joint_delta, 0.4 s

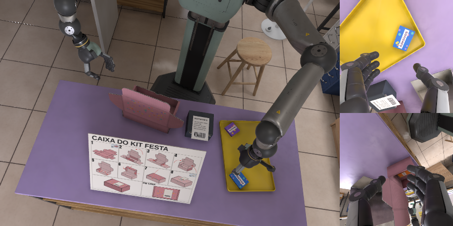R joints 101 64 -109 100 -62 25 -30, 527 -280 1001, 2 47 -88, -94 30 14, 49, tips 0 -34 145, 23 32 147, 0 32 147, -23 32 147. L joints 103 40 -129 66 -67 21 -78, 613 419 937, -4 1 -100, 97 -25 -4, 78, tips 0 49 145, 23 -47 147, 0 -47 147, -23 -46 147. Torso joints 786. Base. Camera 1018 170 1899, -44 -10 -89, -42 90 10

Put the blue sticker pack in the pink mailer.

R500502500503500499500500t500500500i500500500m500500500r500500500 L430440449312547579258501t500500500i500500500m500500500r500500500 B500500500
